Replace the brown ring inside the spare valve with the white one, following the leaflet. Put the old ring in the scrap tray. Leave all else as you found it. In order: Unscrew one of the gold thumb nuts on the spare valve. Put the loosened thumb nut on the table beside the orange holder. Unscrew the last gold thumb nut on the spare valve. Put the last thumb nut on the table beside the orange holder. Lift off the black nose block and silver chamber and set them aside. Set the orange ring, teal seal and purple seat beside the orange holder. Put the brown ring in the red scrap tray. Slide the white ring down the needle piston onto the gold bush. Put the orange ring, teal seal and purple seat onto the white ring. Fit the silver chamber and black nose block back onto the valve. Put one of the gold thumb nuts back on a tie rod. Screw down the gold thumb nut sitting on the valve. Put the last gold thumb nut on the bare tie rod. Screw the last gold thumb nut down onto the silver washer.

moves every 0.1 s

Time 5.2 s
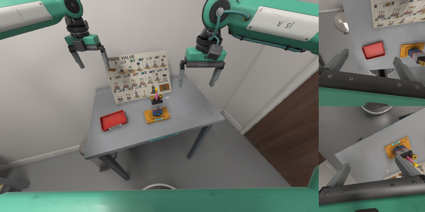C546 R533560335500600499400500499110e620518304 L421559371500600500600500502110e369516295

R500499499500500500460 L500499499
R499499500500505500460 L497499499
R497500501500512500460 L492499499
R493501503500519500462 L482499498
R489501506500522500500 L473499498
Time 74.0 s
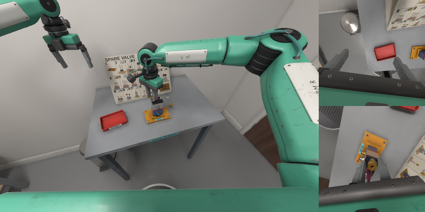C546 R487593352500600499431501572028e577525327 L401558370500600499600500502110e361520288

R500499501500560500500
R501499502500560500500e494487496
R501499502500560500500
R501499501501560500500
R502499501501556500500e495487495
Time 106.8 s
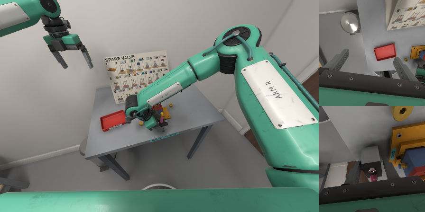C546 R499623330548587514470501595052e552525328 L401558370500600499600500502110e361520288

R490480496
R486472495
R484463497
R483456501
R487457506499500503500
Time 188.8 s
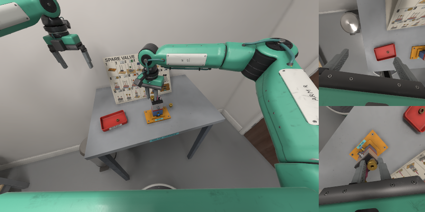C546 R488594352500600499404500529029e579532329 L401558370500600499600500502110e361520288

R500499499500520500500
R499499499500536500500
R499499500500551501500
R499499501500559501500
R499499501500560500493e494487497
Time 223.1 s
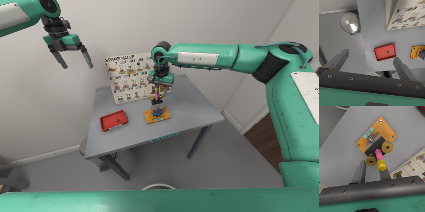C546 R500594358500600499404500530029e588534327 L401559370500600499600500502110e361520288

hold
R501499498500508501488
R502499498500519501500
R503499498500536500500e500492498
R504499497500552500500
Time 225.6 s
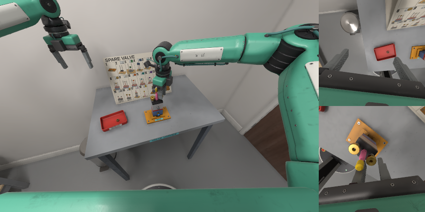C546 R501593356499600499536501593028e589524324 L401559370500600500600500502110e361520288

R501500502500442500500
R500500503500440500500e499512504
R500500502500440500500
R499499501501440500500
R499499501501439500500
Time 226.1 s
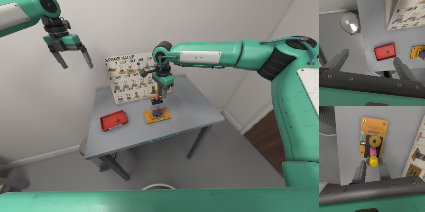C546 R501593358499600499433500575028e589531326 L401559370500600499600500502110e361520288

R499499501500443499500
R499499501500465499500
R499500499500487500500
hold
hold
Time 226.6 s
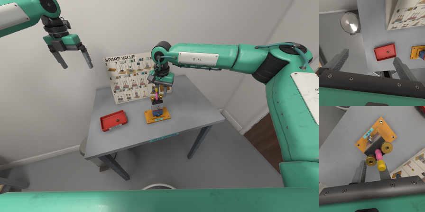C546 R500593358500600499404500529028e588534327 L401559370500600499600500502110e361520288

hold
hold
hold
R501500499
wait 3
R501499499500509500488e500496499
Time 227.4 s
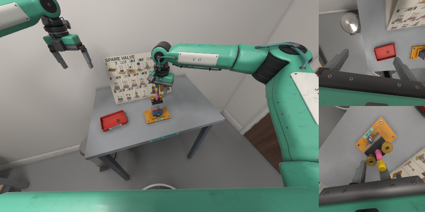C546 R500594358500600499404500529028e588534327 L401559370500600499600500502110e361520288

R502499499500520500500
R503498498500536500500
R503499497500551500500
R503499496500559500500e500490497
R502499495500560500500e499488497
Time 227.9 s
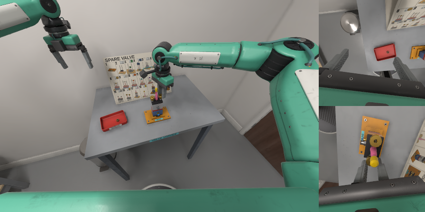C546 R501594357500600499448501586022e589530326 L401559370500600499600500502110e361520288

R502499495500560500500e499489497
R501499495500560500500e498489497
R500498496500560501500e497489497
R500498496500556501500e496490498
R500498497500536500500e497493499
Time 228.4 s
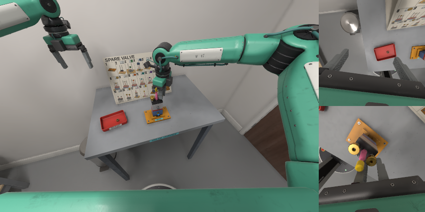C546 R501594356499600499552501585022e588523324 L401559370500600499600500502110e361520288

hold
R501498499500502500500
hold
R501498499500499500510
R501498500500492500507
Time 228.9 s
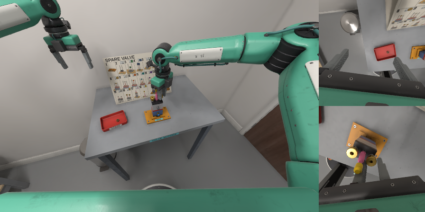C546 R501594355500600499561501579032e588523324 L401559370500600499600500502110e361520288

R501499500500481500500
R502500501500464500500
R502500502500449500500
R502500502500442500500e500513504
R501499502500440500500
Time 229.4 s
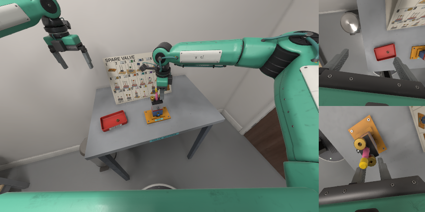C546 R501594357500600499494501600029e589528325 L401559370500600499600500502110e361520288

R500499502500439500500
R499500502501440500500
R499500501501440500500e496510504
R498499501500444500500
R499499500500464500500
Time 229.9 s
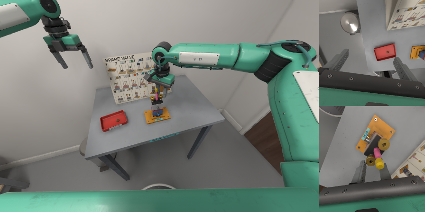C546 R500594358499600499409500541029e588533327 L401559370500600499600500502110e361520288

hold
R501499499500498500500
hold
hold
R501499499500509500488
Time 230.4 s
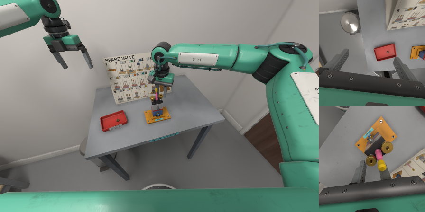C546 R500594358500600499405500531029e588534327 L401559370500600499600500502110e361520288

R502499498500520500500
R503499497500536500500
R503499497500551500500e501490497
R503499496500559500500
R502499495500560500493
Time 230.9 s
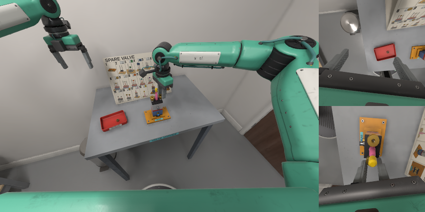C546 R501594357500600499458501591024e589530326 L401559370500600499600500502110e361520288

R502499495500560500504
R501499496500560501500e498488497
R500499496500561501500e496487497
R499498496500557500500e495488497
R500498497500535500500
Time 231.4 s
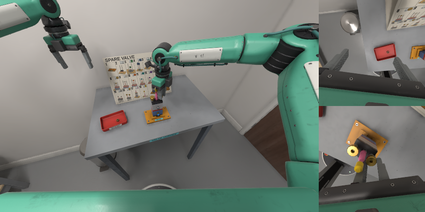C546 R501594356500600499558501581024e588523324 L401559370500600499600500502110e361520288

R501498498500513500500
R501498499
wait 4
R501497499
hold
hold
R501497499500492501510
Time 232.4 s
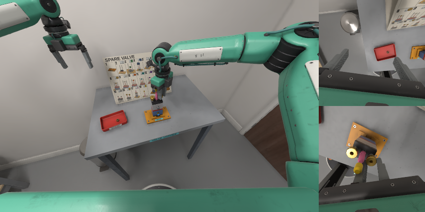C546 R501594355500600499562501578024e588523324 L401559370500600499600500502110e361520288

R501497500500481501505
R502498501501463500500
R502500502501448499500
R501501502500441500500e501513504
R501500502500440500500
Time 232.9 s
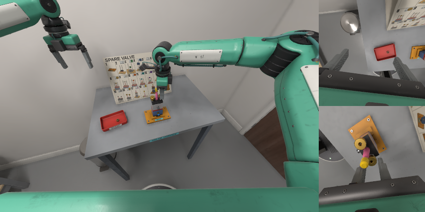C546 R501593357500600499494501600029e589527325 L401559370500600499600500502110e361520288

R500499502500440500500
R499499502500440500500
R499500501500440500500e496511504
R499500501500444500500
R499499500501464500500
